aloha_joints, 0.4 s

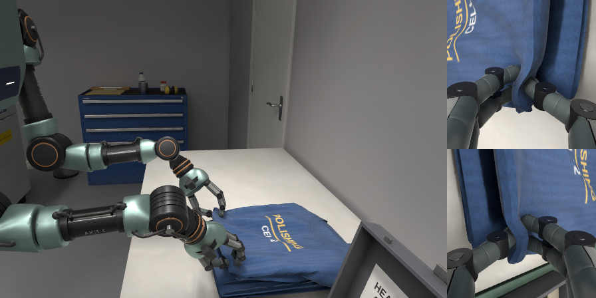R joints 8 -9 87 13 -59 -11, 596 -104 96, 58 32 -75, 79 -1 61, 0, tips 0 -9 144, 12 7 147, -12 9 145. L joints 7 -8 88 14 -59 -11, 595 114 96, 58 -32 -75, -79 -1 -61, 0, tips 0 9 144, 12 -8 147, -12 -10 147. Torso joints 835. Base. Camera 472 -709 559, 16 94 -31, 99 -16 2
[0.127, -0.135, 1.536, 0.246, -1.034, -0.191, 0.00, 0.000, 0.009, 0.144, 0.012, -0.008, 0.147, -0.012, -0.010, 0.147, 0.133, -0.160, 1.525, 0.219, -1.031, -0.189, 0.00, 0.000, -0.009, 0.144, 0.012, 0.007, 0.147, -0.012, 0.009, 0.145, 0.835, 0.000, 0.000, 0.000]

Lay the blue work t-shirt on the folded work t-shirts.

[0.118, -0.133, 1.539, 0.250, -1.029, -0.193, 0.00, 0.000, -0.016, 0.129, 0.012, 0.016, 0.134, -0.012, 0.013, 0.135, 0.120, -0.160, 1.532, 0.225, -1.023, -0.203, 0.00, 0.000, 0.016, 0.130, 0.012, -0.017, 0.134, -0.012, -0.007, 0.137, 0.835, 0.000, 0.000, 0.000]
